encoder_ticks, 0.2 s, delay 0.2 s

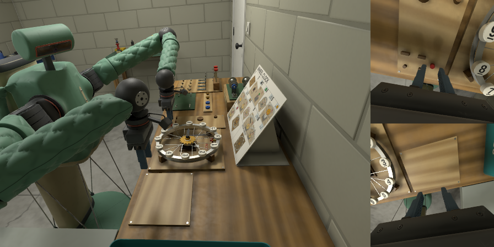R joints 111 76 -92 125 -76 101 -131, 572 -412 143, 0 0 -100, 1 -100 0, 45. L joints 113 36 -107 128 102 -76 89, 563 47 37, 0 0 -100, 2 -100 0, 31. Torso joints 509. Base. Camera 779 -947 559, -13 87 -48, 99 10 -8
3307,2918,999,3472,1186,3202,561,45,3335,2461,827,3504,3211,1178,3056,31,509,0,0,2048

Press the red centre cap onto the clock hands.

3307,2918,1000,3472,1186,3202,562,45,3333,2461,823,3504,3208,1181,3056,31,509,0,0,2048
